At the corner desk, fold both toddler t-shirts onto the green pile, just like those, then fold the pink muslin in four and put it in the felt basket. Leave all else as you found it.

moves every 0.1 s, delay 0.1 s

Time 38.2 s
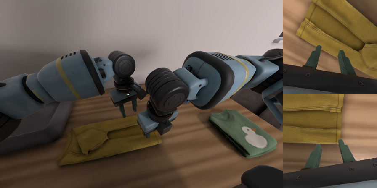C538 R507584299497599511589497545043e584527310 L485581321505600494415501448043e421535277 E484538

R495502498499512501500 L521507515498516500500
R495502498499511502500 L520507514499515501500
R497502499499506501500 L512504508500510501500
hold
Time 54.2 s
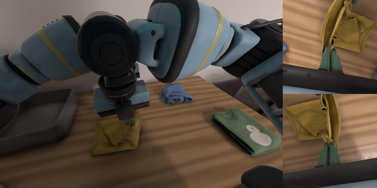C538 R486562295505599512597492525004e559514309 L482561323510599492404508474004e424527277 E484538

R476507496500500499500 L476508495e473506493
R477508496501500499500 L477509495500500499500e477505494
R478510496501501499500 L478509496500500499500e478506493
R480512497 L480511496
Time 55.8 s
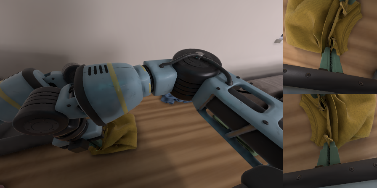C538 R458590291512598514596485522004e525526304 L453588318518598494404516476004e393546265 E484538

R495513499 L495512499501500499500
R497507500 L497508499
R500503500
hold
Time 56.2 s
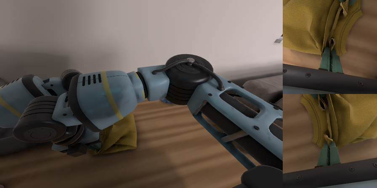C538 R456594290514598515596483522004e522529303 L451593317519598495404517476004e390548263 E484538

hold
hold
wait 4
R503484501 L504484501
R507468502e509480500 L508468502
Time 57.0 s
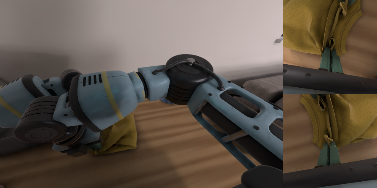C538 R457594290514598515596483522004e522529303 L451592317519598495404517476004e390548263 E484538

R511462502e511477500 L511462503
R513466502e514480501 L513466503
R515470503 L515470504
R517471504 L517471504500500499500
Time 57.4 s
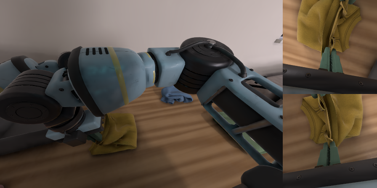C538 R461578291513598515596483522004e527521303 L456577318519598495404517476004e394541266 E484538

R520474503 L520474504
R523476504 L522476505
R526478506 L526477506e523484510
R529480507e528488504 L529480507e526483511
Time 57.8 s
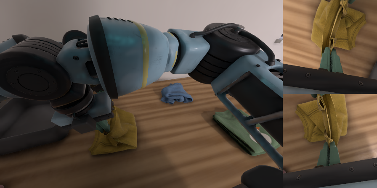C538 R470567293513598515596483522004e536515305 L465565320520598494404518476004e402535270 E484538

R531482507 L531483507
R532485506 L531485507
R533490507 L532490507
R534492508 L533492508
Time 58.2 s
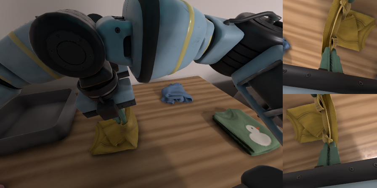C538 R484560296513598515596484522004e549511307 L478559323520598494404518476004e414529274 E484538

R535494509 L534494508
R534494508 L532494508501500500500
R529496507e531498498 L527496507e527491503
R523498506e523500498 L522498505
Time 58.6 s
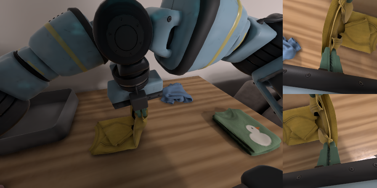C538 R499558300513598515596484522004e564512308 L492556327519598494404517477004e429527277 E484538

R516501504e516502499 L515501503
R510505503 L510504503
R507509502 L506509502
R505513501 L505514501
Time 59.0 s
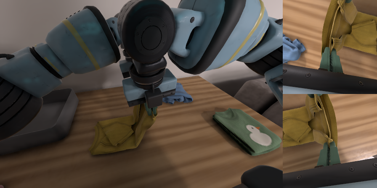C538 R505558301514598515596483522004e572512308 L499557328519598494404518477004e436525278 E484538

R504517501 L504518501
R502519501 L503519501
R501513501 L501512501
hold
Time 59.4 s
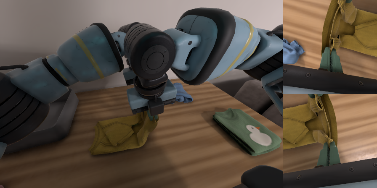C538 R506566302514598515596483522004e574516309 L500564328519598494404518477004e437529279 E484538

hold
hold
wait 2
R492496498 L493497498
R484493496 L486493496
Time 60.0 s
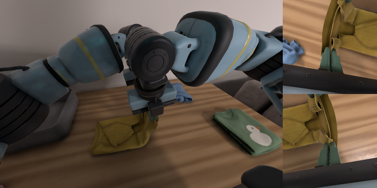C538 R507566302514598515596483522004e574516309 L500564328520598495404518477004e437530279 E484538

R480493495 L481493496
R480495495 L480495496
R479496495 L480497495
R477498495 L479498494e478497496
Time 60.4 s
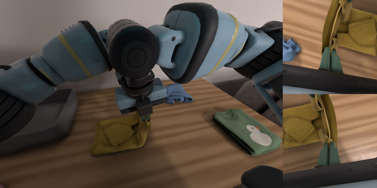C538 R499563300514598515596483522004e566514309 L493562327520598495404518477004e429529278 E484538

R475500494 L477500494
R474502494 L474501494
R472505494e471497496 L473504494499500500500
R471506493 L472506494
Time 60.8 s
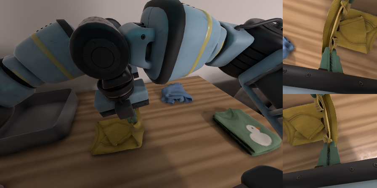C538 R488563297514598515596483522004e555514309 L483561324519598495404518477004e419529276 E484538

R472507493 L472507493
R473509493 L473509494
R474512494 L474512495
R475515495 L476514495
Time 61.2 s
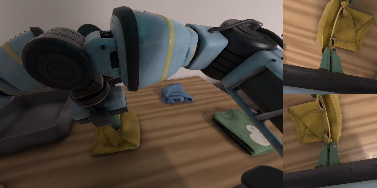C538 R476566295514598515596483522004e543514307 L471565322519598495404518476004e408533272 E484538

R476519495 L477519495
R478522495 L478522495e480511490
R480523496 L480524495e481511490
R483523497 L483523496e484512491
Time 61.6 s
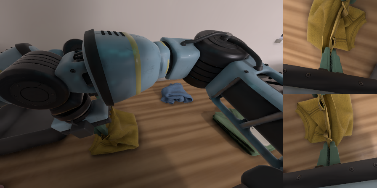C538 R466574292514598515596483522004e532519305 L461573319519598494404517476004e399538268 E484538

R486523497 L485523496e487513492
R488521497 L487521497e489511493
R489521497 L489522497e491511494
R491522498 L491522498
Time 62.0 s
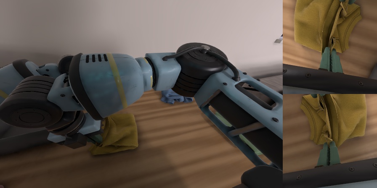C538 R459584291514598515596483522004e525524303 L454582318519598495404518476004e393543265 E484538

R493521499 L493520499
R495520499 L495520498
R497512499e497504499 L497512499
Re498500499 L499505500
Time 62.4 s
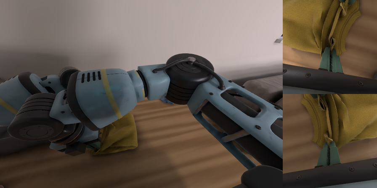C538 R456593290514598515596483522004e522529303 L451591317519598495404518476004e390548262 E484538

R500500500 L500500500
hold
hold
hold
R500500500500500500510 L500500500500500500510
